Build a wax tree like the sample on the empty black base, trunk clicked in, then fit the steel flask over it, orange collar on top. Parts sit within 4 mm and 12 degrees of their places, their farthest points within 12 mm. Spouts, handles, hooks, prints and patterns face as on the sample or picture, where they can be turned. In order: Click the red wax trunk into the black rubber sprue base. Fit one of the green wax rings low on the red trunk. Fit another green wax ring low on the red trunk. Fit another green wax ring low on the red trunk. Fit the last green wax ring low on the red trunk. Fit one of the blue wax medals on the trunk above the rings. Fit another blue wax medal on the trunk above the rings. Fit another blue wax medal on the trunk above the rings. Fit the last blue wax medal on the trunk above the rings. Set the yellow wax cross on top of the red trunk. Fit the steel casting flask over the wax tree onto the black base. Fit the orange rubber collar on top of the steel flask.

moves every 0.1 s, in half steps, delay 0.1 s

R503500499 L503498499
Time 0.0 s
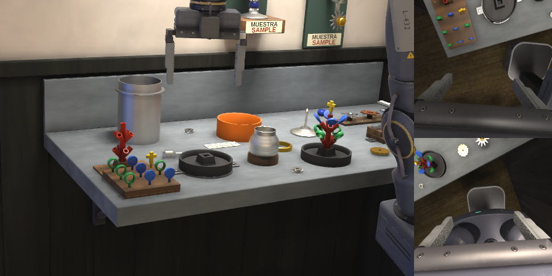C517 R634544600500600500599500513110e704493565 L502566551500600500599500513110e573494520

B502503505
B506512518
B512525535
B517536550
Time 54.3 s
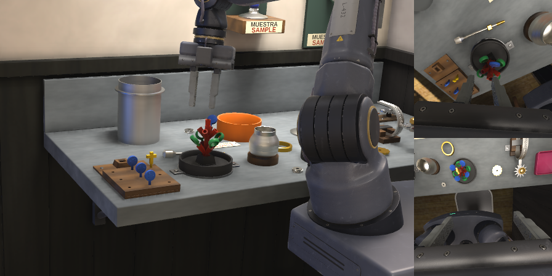C517 R604544615500600500588500547110e674495581 L501590601496598482599502484031e571512576

L451508458524472498500e460480480
L452512461523472500500
L453516463523472501500
L453520463523472501500
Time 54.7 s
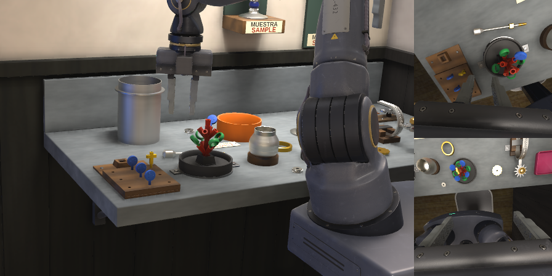C517 R604544615500600500588500547110e674495581 L490592592499600499600501506031e563507572

L453522463522472503500
L453526463523472506500e460490482
L457528466523472506500
L456532468521472507500
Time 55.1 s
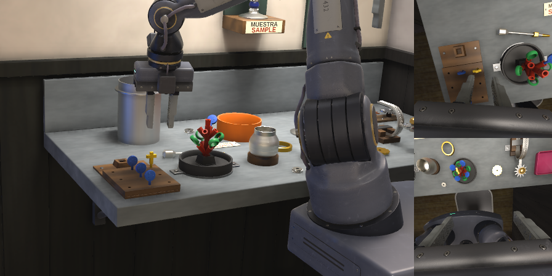C517 R604544615500600500588500547110e674495581 L480598584495599516596501527031e553504567

L459534471520474509500
L465534478518478508500
L470532481515482507500
L480528489508490503500e470506500
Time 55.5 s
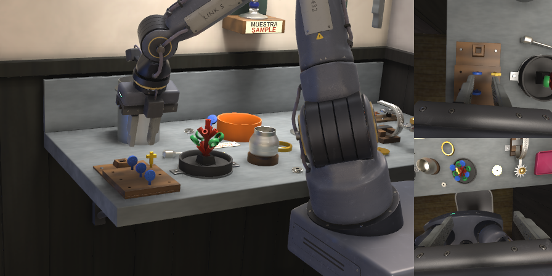C517 R604544615500600500588500547110e674495581 L472605579486595528590500544031e543502562

L491522497504496501500
L497512501
hold
hold
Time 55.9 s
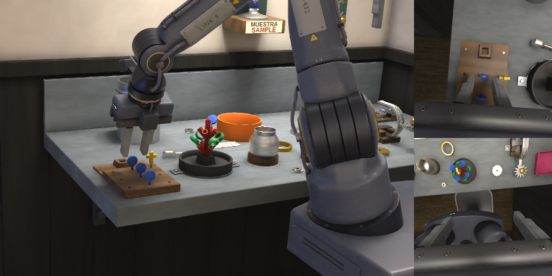C517 R603544615500600500588500547110e674495581 L469609579484594530588500547031e538503562

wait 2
L499514504
L497528509500500500469
L495530509
L496522505
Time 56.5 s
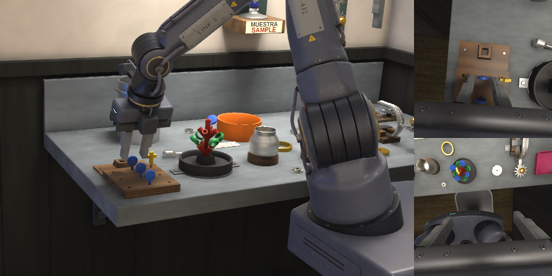C517 R604544615500600500588500547110e674495581 L469613580484594530588500547031e536505563

L499510502
hold
hold
hold
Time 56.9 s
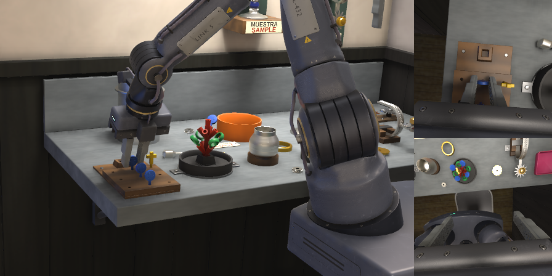C517 R604544615500600500588500547110e674495581 L468616581484594530588500547020e534506564

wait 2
L501484498
L502468501498498499500
L507460504495492496500e540500518
L514460509487486494500e551510536
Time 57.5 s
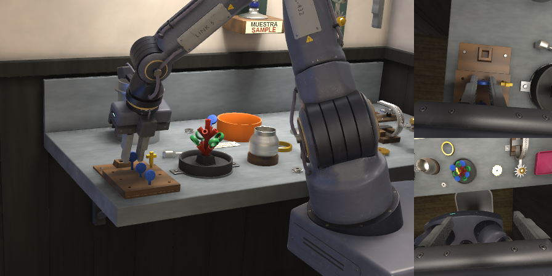C517 R603544615500600500588500547110e674495581 L468612581484594529588500548020e536505564

L519462513482478490500e557520549
L524464517481472487500e553530554
L527468520480472485500
L529470520480472483500
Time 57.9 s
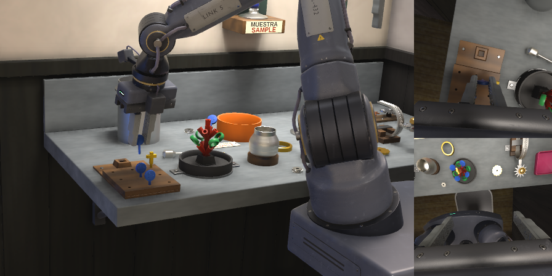C517 R604544615500600500588500547110e674495581 L472604584487598516579500561020e548509573

L531472521483472482500
L532476524483472482500
L533478526483472482500
L535478527486472480500
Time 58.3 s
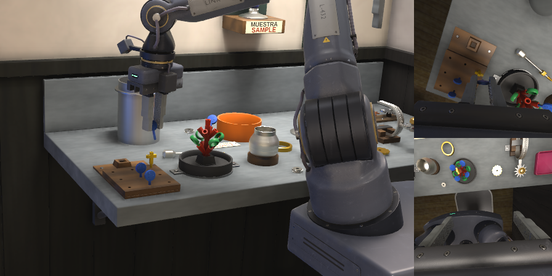C517 R604544615500600500588500547110e674495581 L478598589498600501565500576020e553515581

L538480526488472479500e493524521
L538484526489472477500
L539488528489472477500
L539490528491472478500
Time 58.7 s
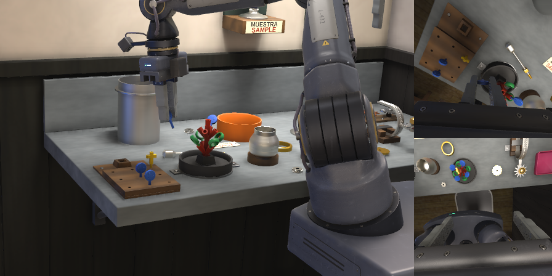C517 R604544615500600500588500547110e674495581 L486594595515599492548500588020e553520585

L537496523492476480500
L535504516495482484500
L529512508497488490500e503510510
L522514499e510508508
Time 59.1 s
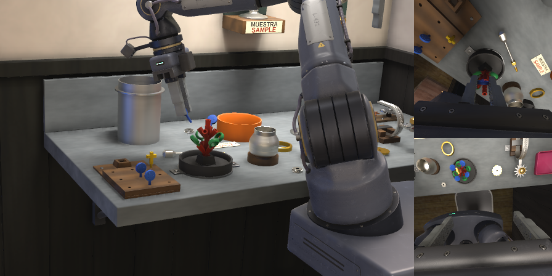C517 R604544615500600500588500547110e674495581 L494594601531595489531501595020e551523587

L511510498e507504504
Le501502503
hold
hold
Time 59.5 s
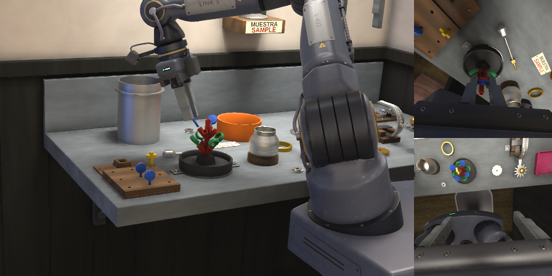C517 R604544615500600500588500547110e674495581 L497596601532594489529501596020e552523588

L503502497501500503500
L506504496500500506500
L508508494
L511512493
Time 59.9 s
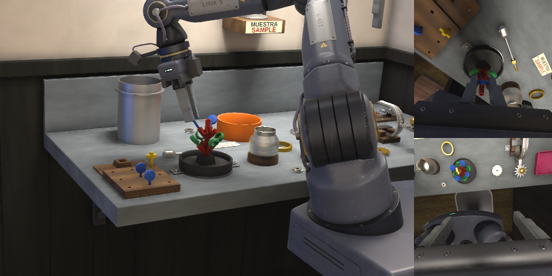C517 R604544615500600500588500547110e674495581 L498597600530595489529502596020e554523588

L513516494
L515520492
L512514496
L510512495
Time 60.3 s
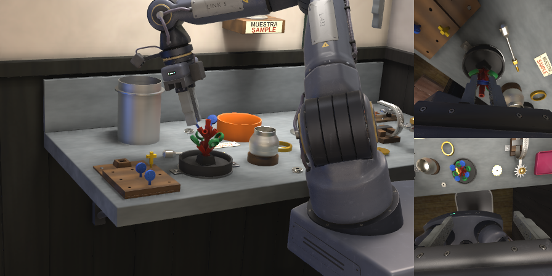C517 R604544615500600500588500547110e674495581 L499598600529595490529502596020e556523588

hold
hold
L505504497499500497511
L503502497
L503500497
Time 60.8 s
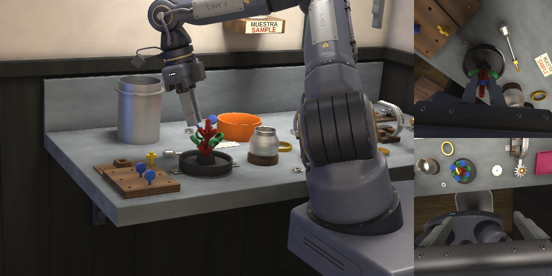C517 R604544615500600500588500547110e674495581 L499599600529595489529502596020e556523588

hold
hold
hold
hold
L501500498
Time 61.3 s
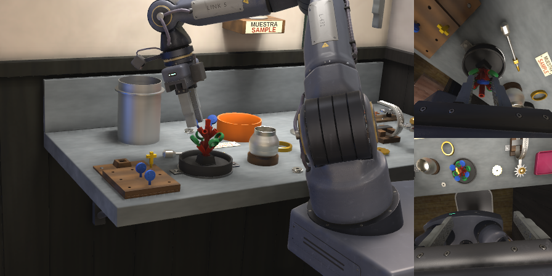C517 R604544615500600500588500547110e674495581 L500599600530595489529502596031e556523588

hold
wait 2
L494480500
L485462499502502501500e491494495
L472462484502514501500
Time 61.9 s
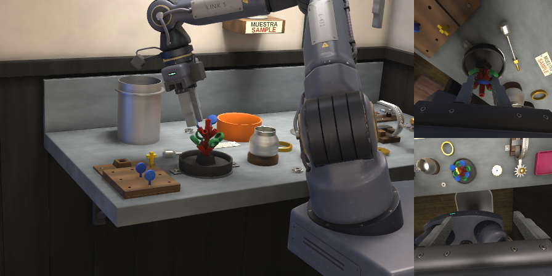C517 R604544615500600500588500547110e674495581 L499597600530595489529502596031e555523588

L458476467500526500500
L454492455501534498500
L453506450501536498500
L456516449498536499500e467506497
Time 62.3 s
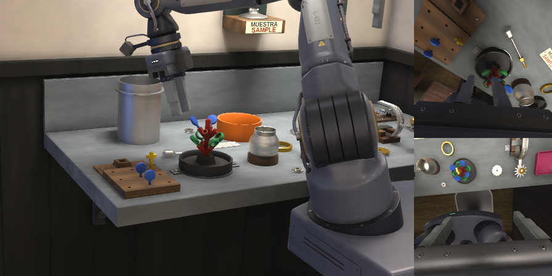C517 R604544615500600500588500547110e674495581 L491592594528595485545501589031e549521586

L458522450498538499500e470510500
L460526450500538500500e472508501
L462530451501538498500
L465534454499538497500
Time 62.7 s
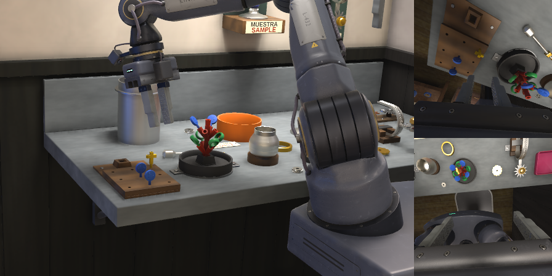C517 R604544615500600500588500547110e674495581 L481597584524594477568501574031e542522585

L466536457498536499500
L474534466500530500500
L482532471500524500500
L492528480500516500500
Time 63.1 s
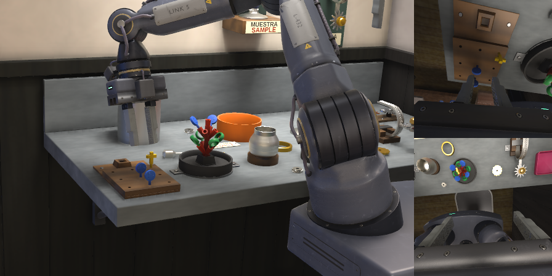C517 R604544615500600500588500547110e674495581 L474605575519594471585500553031e537523585

L499522485e499510508
L501512492
hold
hold
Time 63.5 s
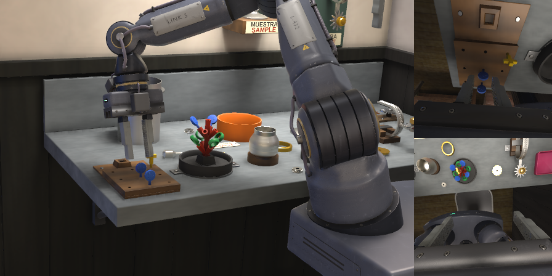C517 R604544615500600500588500547110e674495581 L473610572517594470588500547031e536525586

hold
hold
L504514495
L506528489500500500469
L506530489
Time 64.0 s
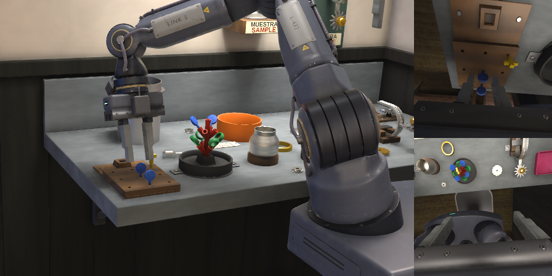C517 R604544615500600500588500547110e674495581 L473612571517594470588500547031e535525586

L505522491
hold
L503506497
hold
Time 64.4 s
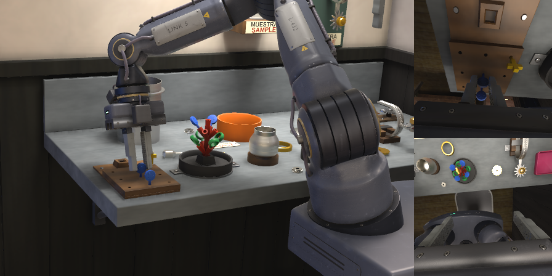C517 R604544615500600500588500547110e674495581 L474615570516594470588500547020e535526586

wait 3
L501492496
L503476497502500501500
L510462501507508504500
L516460508513516506500e539460479
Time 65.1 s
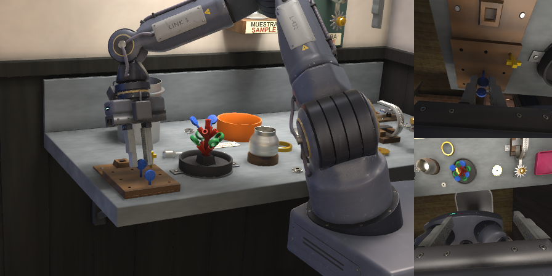C517 R603544615500600500588500547110e674495581 L474612570516594470588500547020e536524585

L523464512518522508500e546452471
L527470513522526510500e547446461
L531472515523528508500e545444450
L532474517523528506500e538448445
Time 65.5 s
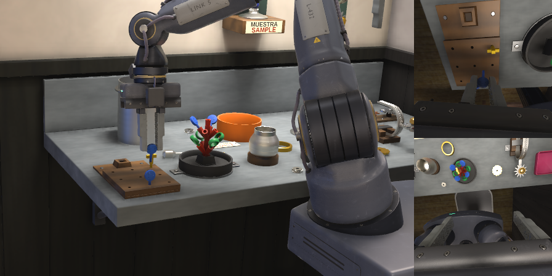C517 R604544615500600500588500547110e674495581 L479605573505598483595500531020e545514579

L534474518526530505500e534450438
L534476518524528504500e528454436
L536476519525528502500e521456431
L538476519525528502500
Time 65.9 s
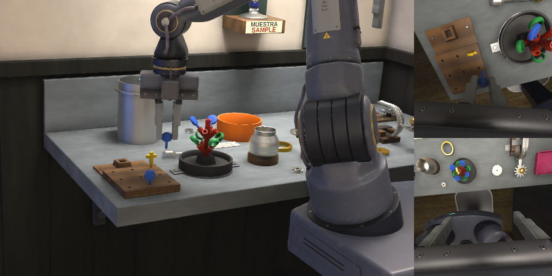C517 R604544615500600500588500547110e674495581 L487599577500600500600500509020e553503565

L540478520525528500500
L540480520524528498500
L540482520525528496500
L539484522525526496500
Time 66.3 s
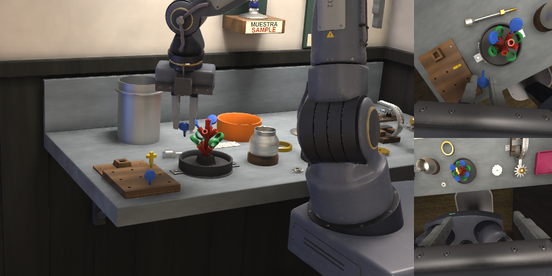C517 R604544615500600500588500547110e674495581 L495595582502598519599500488020e555495549

L537488521520522496500
L531494521516518497500e488494466
L523506520510512497500
L513512517505506497500
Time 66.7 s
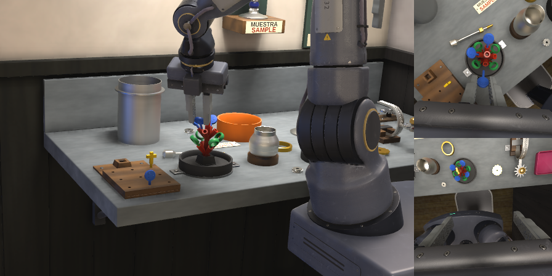C517 R604544615500600500588500547110e673495581 L502593587509594532596500472020e552492537

L506510508
L502502501
hold
hold
L502500501499500502500
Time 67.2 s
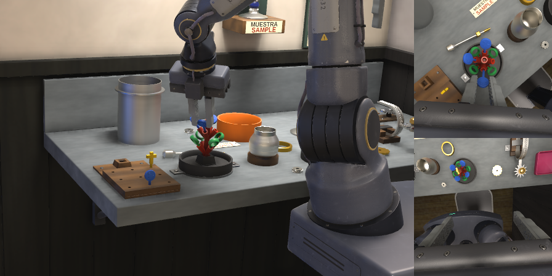C517 R604544615500600500588500547110e674495581 L503595589510594533596500471020e550492537

L503502505
L505506510497500501500
L504512512
L506514513
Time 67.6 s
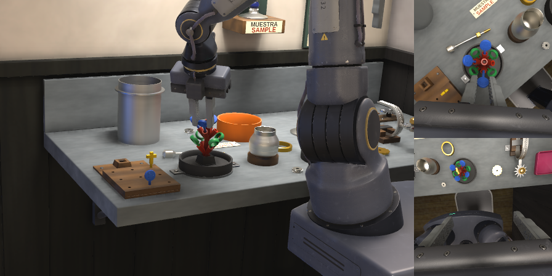C517 R604544615500600500588500547110e674495581 L503596590509594532596500471020e551492539

L505512510
L506510508
L504506506
hold
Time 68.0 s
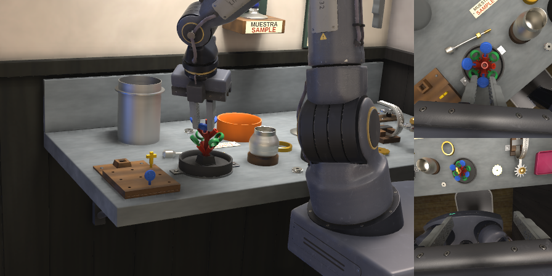C517 R604544614500600500588500547110e673495581 L504598591509595531596500471020e550493542

hold
L503502503502500501511
L502500501
hold
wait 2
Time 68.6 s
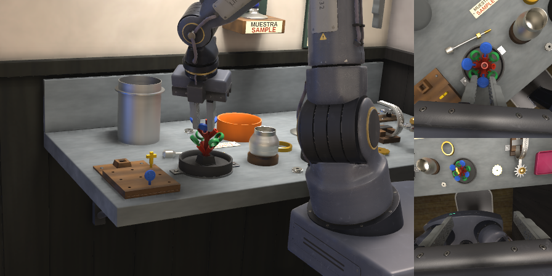C517 R604544615500600500588500547110e674495581 L504598591509595531596501471020e550493541

hold
hold
hold
L499480491
L495464484498498499500
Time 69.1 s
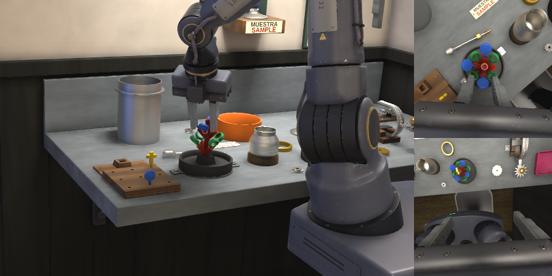C517 R604544615500600500588500547110e674495581 L504598592509594532596501471031e550493541

L484468473491490501500e524498498
L472484465484482503500e529504527
L466498463479476506500
L464508464477472505500
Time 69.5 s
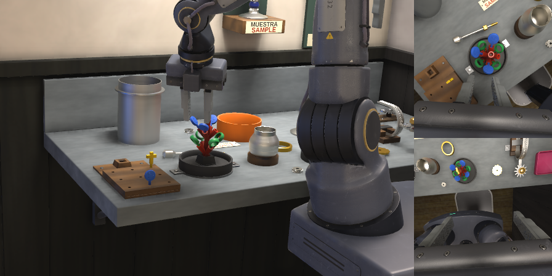C517 R604544615500600500588500547110e674495581 L499592586505597525598500480031e554492541

L465514465476472502500
L467516466477474500500
L467516466477474500500
L467516466477472500500
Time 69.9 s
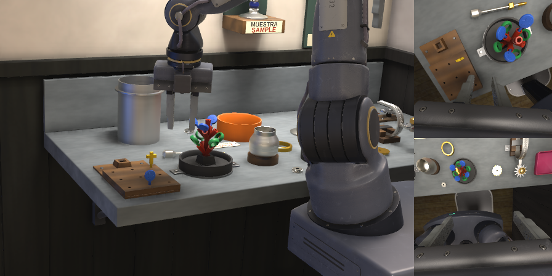C517 R604544615500600500588500547110e674495581 L492596578500600507600500501031e556496553

L469518466475472498500e484538571
L471520467476472496500e479542569
L471520467477472494500
L473520468477474494500
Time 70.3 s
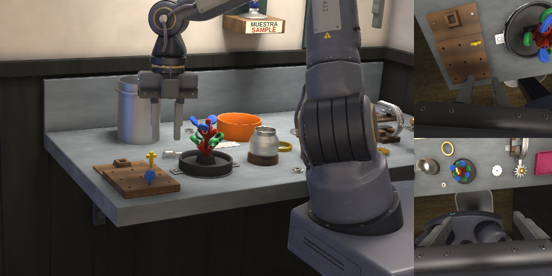C517 R604544615500600500588500547110e674495581 L485600571503599489597500522031e553504568

L477522469479474495500
L479522470479474493500
L484520473484478492500
L488520479487484494500
